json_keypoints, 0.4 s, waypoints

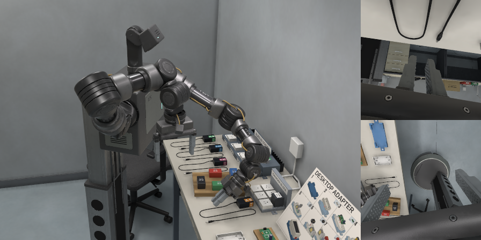R 331 -349 487, 0 0 -100, -77 -64 0, 110. L 413 -18 77, -61 -41 -68, 49 -87 8, 17. Base. Camera 689 -1477 1179, -26 86 -43, 96 29 1
{"right": {"points": [330.7, -349.3, 606.9, 380.3, -307.6, 486.8, 280.8, -391.3, 487.0]}, "left": {"points": [485.4, 31.1, 159.0, 421.8, -34.4, 78.9, 403.6, -2.5, 75.8]}, "base": [0.0, 0.0, 0.000]}

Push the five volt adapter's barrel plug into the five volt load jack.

{"right": {"points": [330.6, -350.1, 606.7, 380.2, -308.3, 486.6, 280.7, -391.9, 486.8]}, "left": {"points": [495.3, -6.4, 136.2, 432.2, -66.3, 51.5, 413.1, -34.7, 51.5]}}
